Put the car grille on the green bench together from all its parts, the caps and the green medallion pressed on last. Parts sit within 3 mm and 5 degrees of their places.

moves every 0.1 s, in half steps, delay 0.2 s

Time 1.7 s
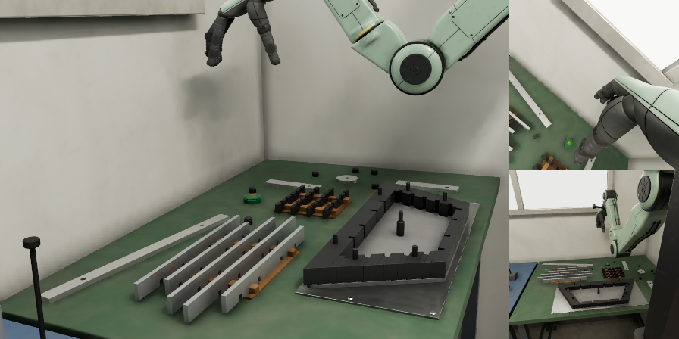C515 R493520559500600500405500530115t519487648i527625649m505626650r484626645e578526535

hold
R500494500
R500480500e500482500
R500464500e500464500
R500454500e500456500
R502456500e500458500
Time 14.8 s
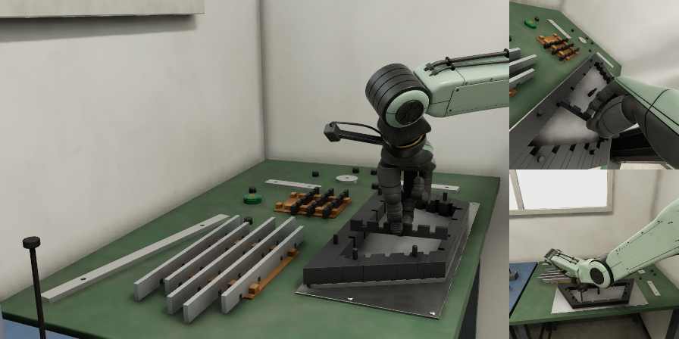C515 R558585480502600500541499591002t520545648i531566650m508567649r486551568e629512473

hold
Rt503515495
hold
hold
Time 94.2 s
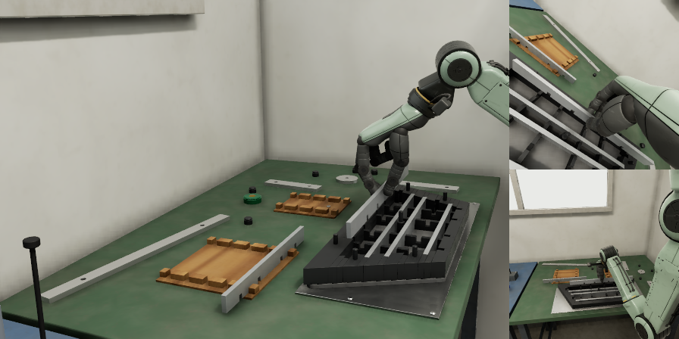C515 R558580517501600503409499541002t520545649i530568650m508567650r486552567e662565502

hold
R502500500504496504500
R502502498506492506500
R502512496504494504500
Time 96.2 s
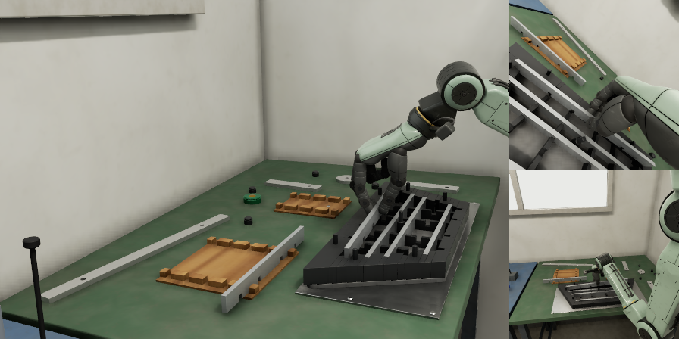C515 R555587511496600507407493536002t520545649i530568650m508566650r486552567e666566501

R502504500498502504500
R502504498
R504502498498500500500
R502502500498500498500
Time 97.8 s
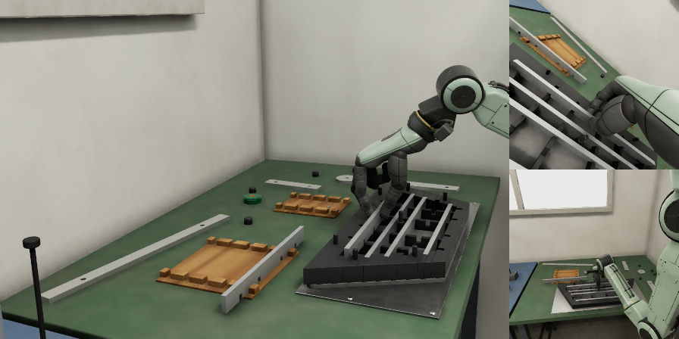C515 R555589511497600502408496539003t519545649i530568650m508566650r486552567e667566501

Rt500500499i500502500m500501500
Ri500502500m500501500
R500498500t500496499i500506500m500505499r500500501
R500494500t500495500i500507501m500505500r500498505
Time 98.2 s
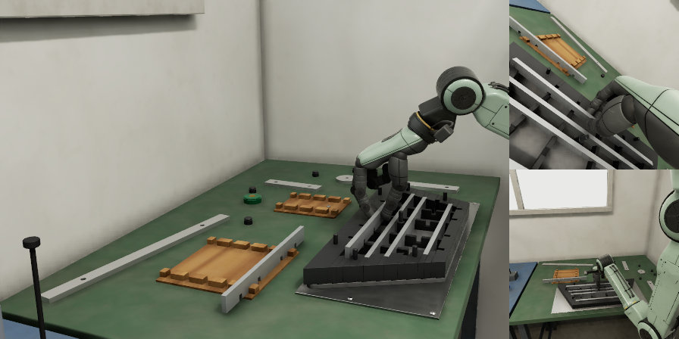C515 R555590511497600502408496539006t519543649i530568650m508568650r486552567e667566501

R500490500t500496500i500504500r500499506
R498486500i501500500r500499506
R492482496i500498500r500499506
R480478488500502498500r500499505
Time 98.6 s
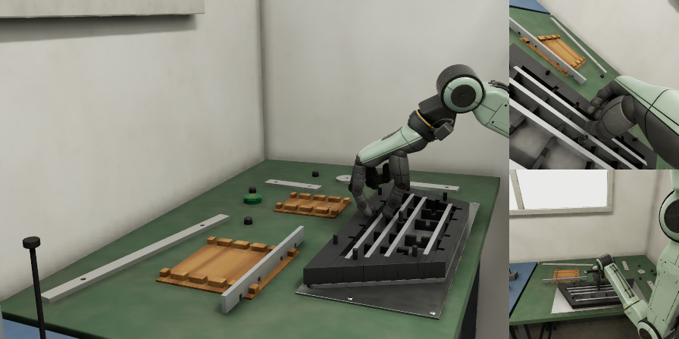C515 R555588511496600502408496539016t519539648i530575650m508573650r486551571e666566501

R460482474r500498505
R442490460
R424500448498502498500
R410506440
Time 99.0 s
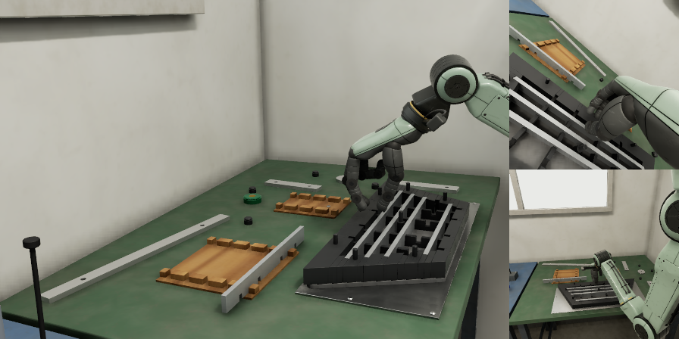C515 R551584508497600502408496540015t519539648i530573650m508573650r486549578e659565501

R404510438498502500500
R404512436498502500500
R406510436
R406510438498502500500
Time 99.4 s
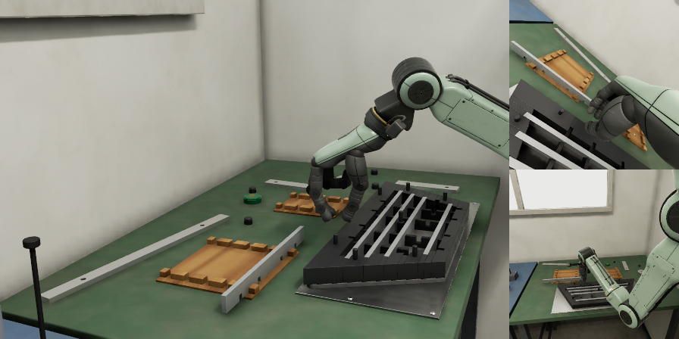C515 R532585496499600501409498541015t520539648i530573650m508573650r486548579e641561497

R416510444
R428508452500502502500
R450504466
R470502480498500502500
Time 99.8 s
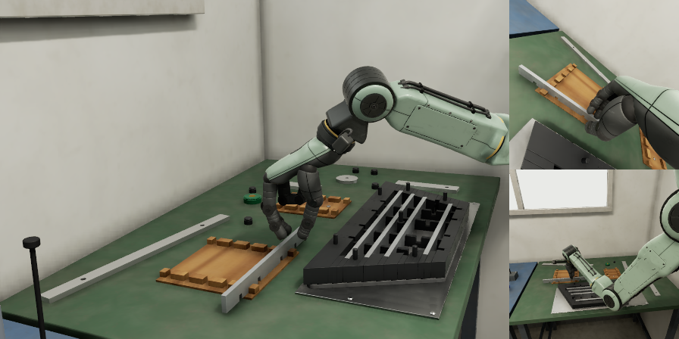C515 R512588483501600501409500542015t520539648i530573650m508573650r486548579e622552491

R486502492
hold
hold
R500500500
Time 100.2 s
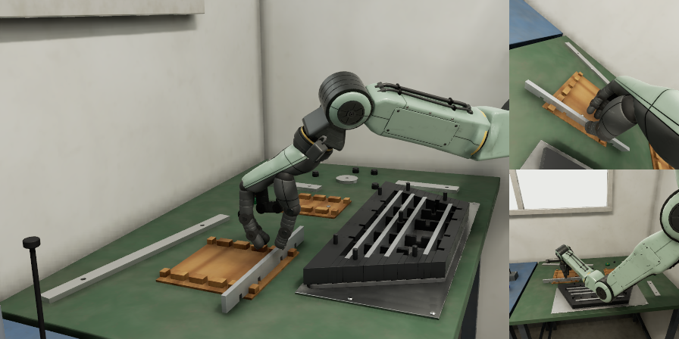C515 R504589477500600500410500543015t520539648i530573650m508573650r486548579e615547488

hold
hold
hold
R500510500500502500500
R500522500
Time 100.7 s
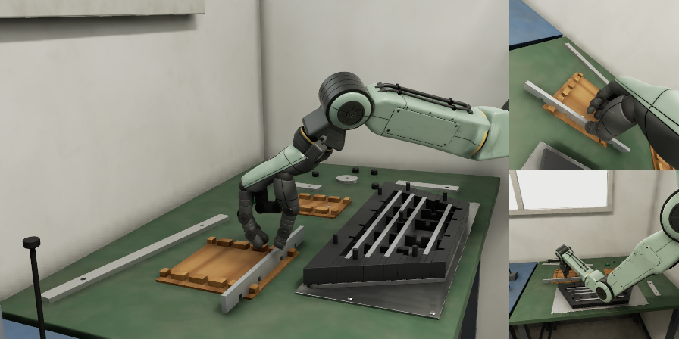C515 R504589477500600500410500543015t520539648i530573650m508573650r486548579e615547488

R502526500
R502524500
R500518500
R500512500t500501500i500497500m501498500
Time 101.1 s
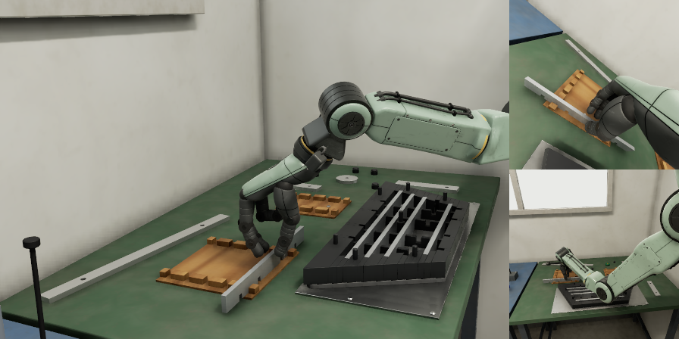C515 R504593477500600500410500543015t520539648i530573650m508573650r486548579e616547488

R500508500t500504500i500494500m501495500
Rm500495500
Rt500504501i500494500m500494500
Rt500504501i500494500m500494500
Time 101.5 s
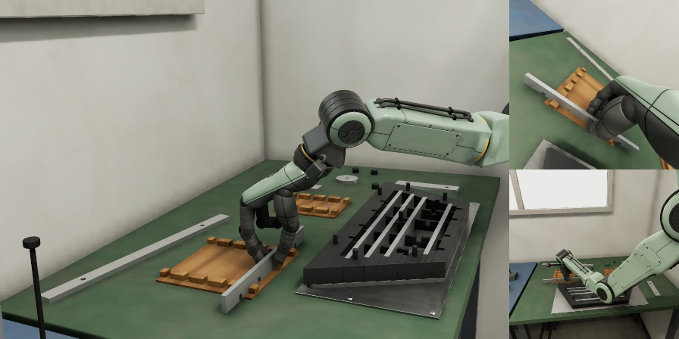C515 R504596477500600500410500544010t520541648i530569650m509570650r486548579e616548488

Rt500499500i500499500m500494500
Rt500505498i500497498m500498498
Rt501512495i499494497m499496497r500500498
Rt502520494i498491497m499494496r500500496
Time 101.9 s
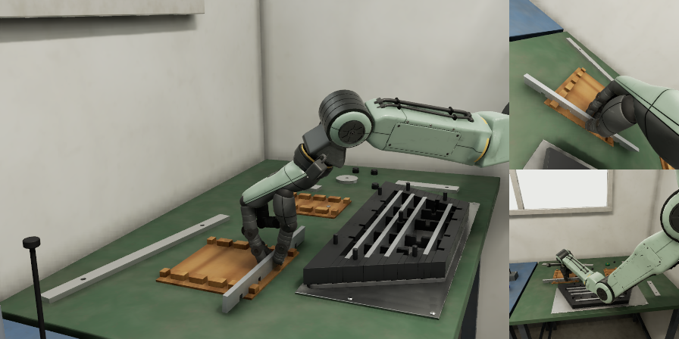C515 R504596478500600500410500544005t520541650i531566651m509565651r486548579e616548488

Rt502519494i498491497m499492496
R500492500i498490496r500500496
R504486502t502517494r500500497
R516472506r500500497
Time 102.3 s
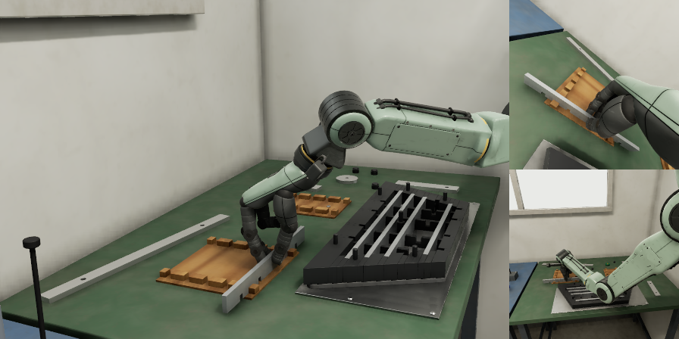C515 R504596478500600500410500544003t520544648i531566651m508566650r486548576e616548488

R534460510r500501497
R558454518
R576450524r500501497
R592454530502500498500
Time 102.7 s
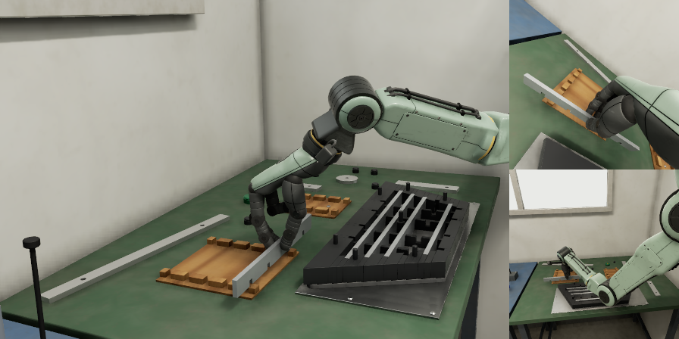C515 R509589479499600500410499543002t520544648i531566650m508566650r486549572e619550489

R602460535r500501497
R610472539502498498500
R616484543
R618494547502500496500r500502499
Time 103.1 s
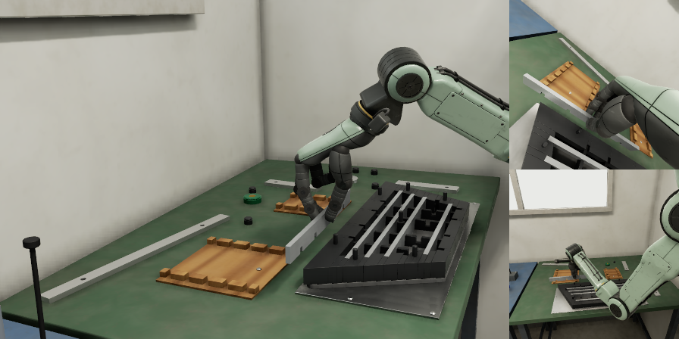C515 R530579486499600501410499543002t520544648i531566650m508566650r486550569e633558492

R618500551502500496500
R616502555
R612502559502498496500
R598502558504498496500
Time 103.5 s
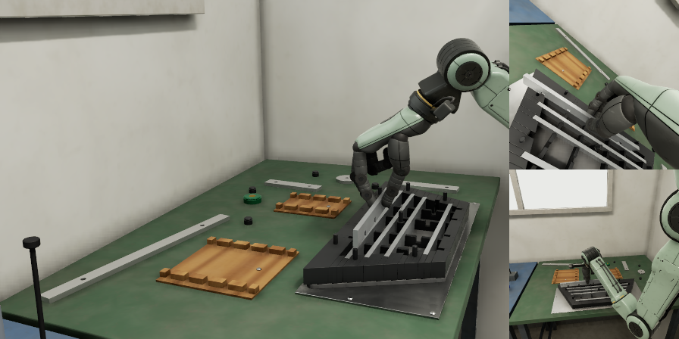C515 R556578496499600502409499542002t520544648i531565650m508566650r486552567e655564498

R580506552
R554508536
R528508520
R510506510
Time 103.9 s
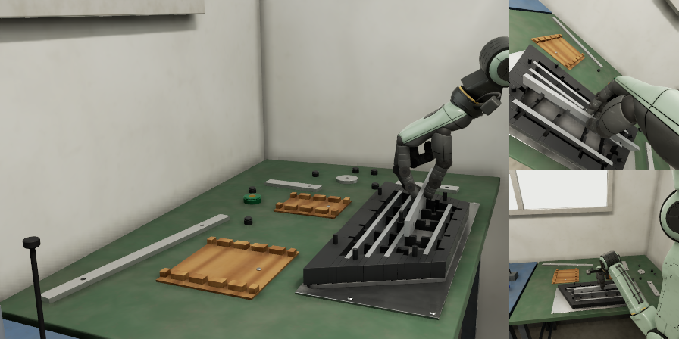C515 R576579508501600503409499541002t520544648i531565650m508566650r486552567e677566502

R502502504502500498500
hold
hold
hold
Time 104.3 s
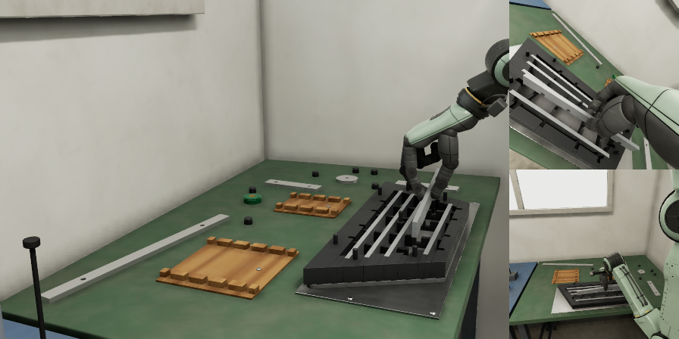C515 R578580509501600504409500541002t520544648i531565650m508566650r486552567e681565502

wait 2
R498512500502502498500
R498526498502504496500
R498530498502504498500
R500524500504500500500
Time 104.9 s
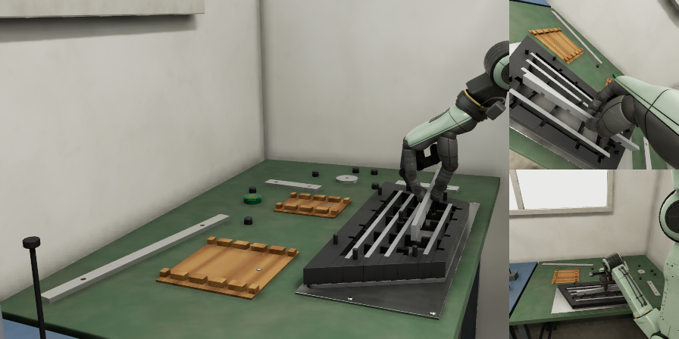C515 R578582509503600505409501542002t520544648i531566650m508566650r486552567e681565502

R500516498502496500500
R498506496500496500500
R496502492500496500500
R494500486500496500500
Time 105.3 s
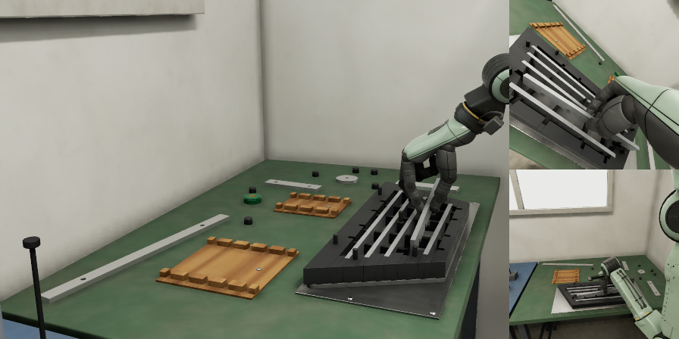C515 R578586509504600506409501542002t520544648i531565650m508566650r486552567e683565502

R494500484
R494500486498502500500
R492500486
R490500488498500502500
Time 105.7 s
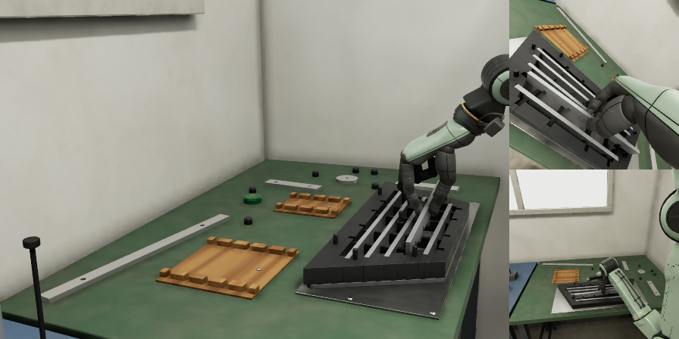C515 R576587506503600506409501540002t520544648i531566650m508566650r486552567e682565502

R492502492498500506500
R498504494498500508500
R502506498498504510500
R504506498498508512500
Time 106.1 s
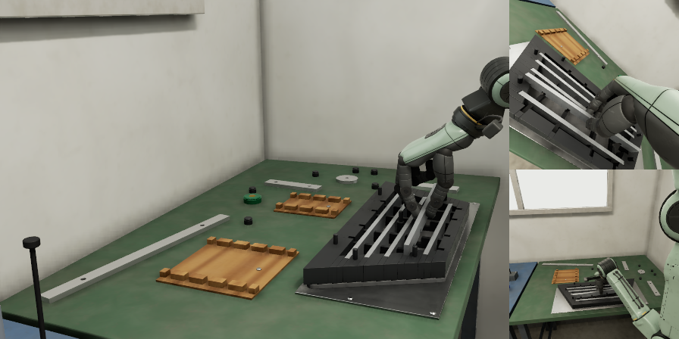C515 R575587504501600505409499541002t520544648i531566650m508566650r486552567e681565502

R504506498498506508500
R502504498496502504500
R502504498
R504504498498500500500
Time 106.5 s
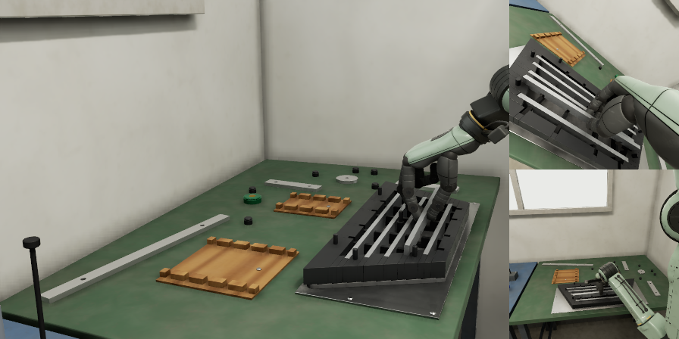C515 R575588504495600504411494545002t519544648i531566650m508566650r486552567e686565503

R502502498496500498500
R502502498496500496500
R498502500496500492500
R496502502496500490500
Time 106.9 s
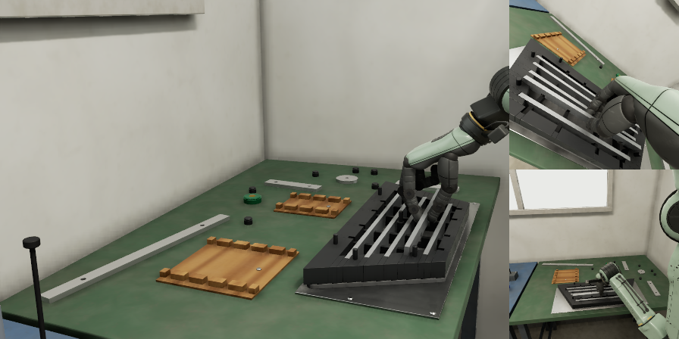C515 R575589504495600501411495545002t519544648i531566650m508566650r486552567e687565503

R498500502498500492500
R498500502
hold
hold
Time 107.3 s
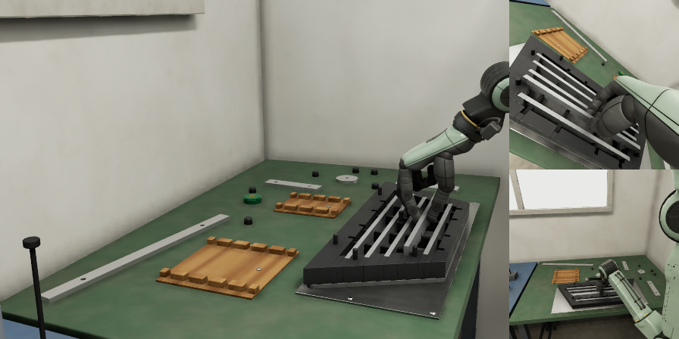C515 R575589504500600499411501545002t520544648i531566650m508566650r486552567e683565502

hold
Rt502509497i498494498m500496498
R500502500t499500500i500499500m500499500
Rt500499500i500501500m500501500
R502502500
Rt500500499i500501500m500501500
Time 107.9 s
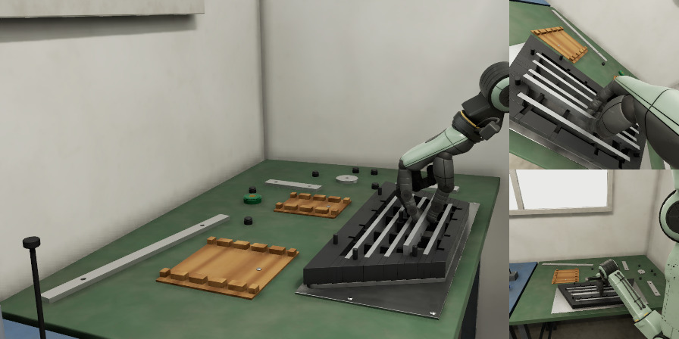C515 R575589504501600499411501545004t520543649i531566650m509567650r486552567e683565502

R500500500i500501500m500501500
R500496500t500496500i500505500m500505500r500500501
R500492500t500495500i500506499m500506499r500498505
R500490500t500496501i499505500m500504500r500499506
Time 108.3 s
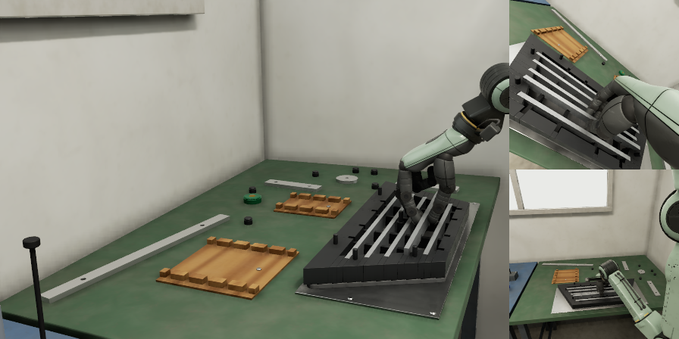C515 R575590504501600499411501545007t519542648i532568650m508568650r486552567e683565502

R500486500t500499500r500499506
R500476500t500501500r500499506
R500468500r500498505
R500472500r500498505
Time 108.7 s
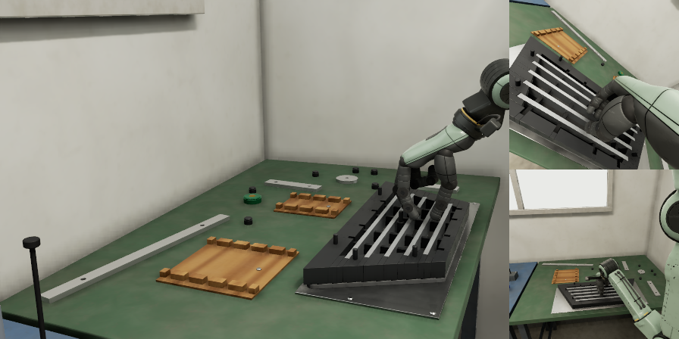C515 R575588504501600499411501545017t519537649i531573650m508573650r486551573e682565502

R498480500
R498488500
hold
hold
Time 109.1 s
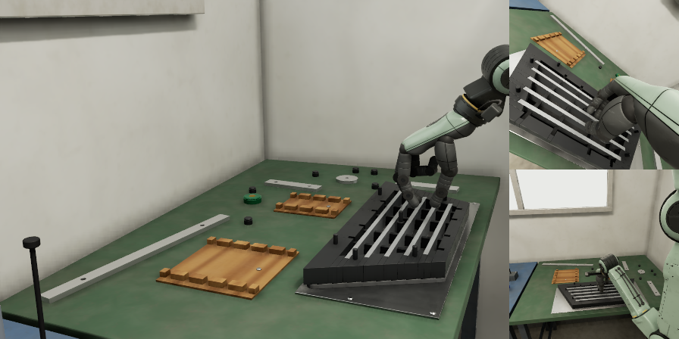C515 R575582504500600499411501545015t519539648i531574650m508573650r486549579e679566502

hold
Rt500499501i500502501m500499499
Rt499488503i499515503m499492493
Rt500470503i498533503m498479471
Rt500457500i494543499m499482454
Rt501460496i491537495m500490453
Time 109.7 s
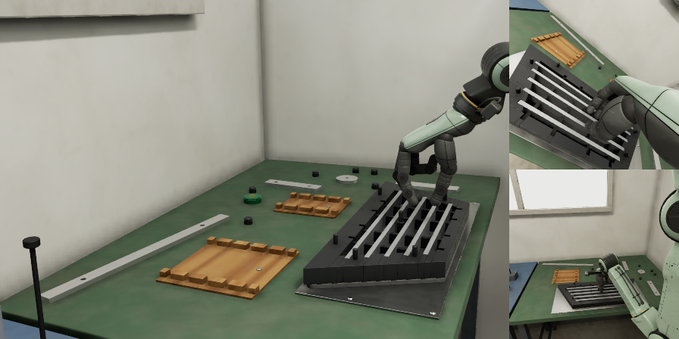C515 R575581504501600499411501545019t519536650i530577652m508571648r486548579e678566502

Ri493521495m501498472
Ri494508497m501498488
Rt500496499m501500493
hold
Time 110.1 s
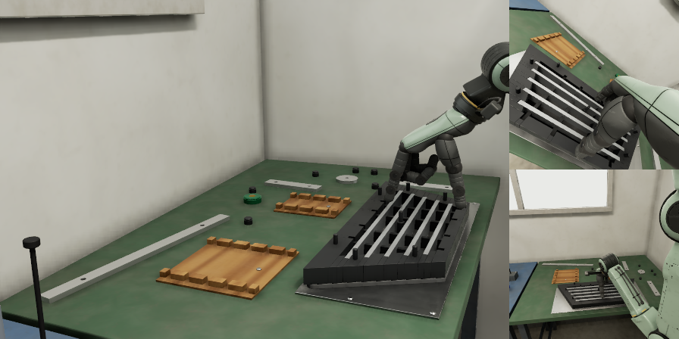C515 R575581504501600499411501545078t519491648i522623649m507553596r486548579e678566502

Rm500501497
hold
R502500506500502500500
R506500518500508500500
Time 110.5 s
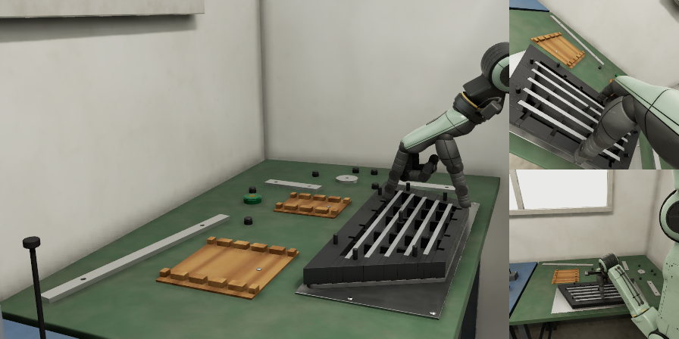C515 R575581504501600499411501545082t519487647i519625648m508553590r486548579e678566502

R512500536500520500500t500508501i500497501
R518500558500532500500t500511501i500493501
R522500574500540500500t500514501i500490501
R524500584502546500500t500512500i500490500
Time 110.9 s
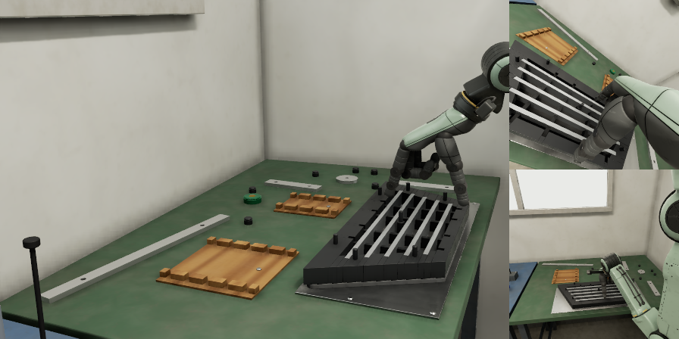C515 R577581510501600499416501554078t520491648i519623649m508552590r486548579e679566502

R526500590502548500500t500511500i500490500
R526500592502550500500t500510499i500490500
R526500592502550500500t500510494i500489499
R528500592502550498500t501512486i500489493
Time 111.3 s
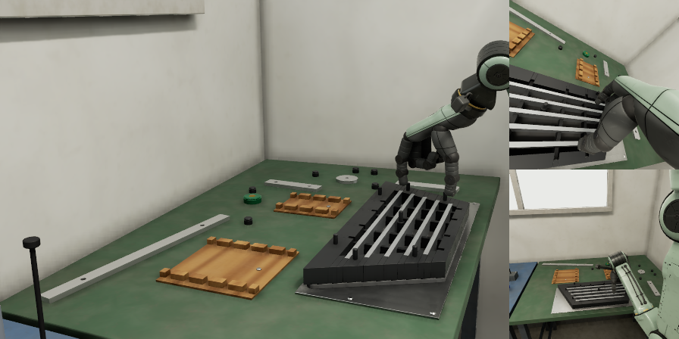C515 R583581529500600499440501580055t520506649i519610650m508552590r486548579e680566501

R526498592502550498500t502511481i501489487
R526498592502550500500t501506487i502490483
R526500592502550500500t501505492i502491487
R526500592502550498500t501505497i500501502
